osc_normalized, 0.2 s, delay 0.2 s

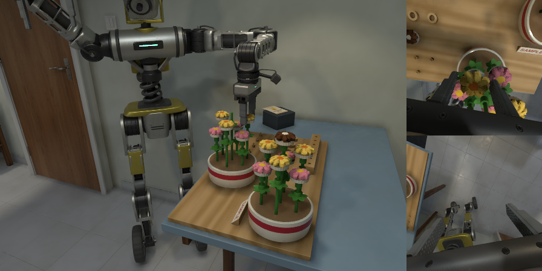R 401 -268 552, 0 0 -100, 0 -100 0, 110. L 494 289 238, -2 1 -100, 75 -67 -2, 58. Base. Camera 1354 -16 572, -90 16 -40, 19 98 -4

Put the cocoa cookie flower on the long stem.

[0.000, 0.000, 0.000, 0.000, 0.000, 0.000, -1.00, -0.004, 0.006, 0.155, 0.000, 0.000, 0.000, -0.05, 0.000, 0.000, 0.000]
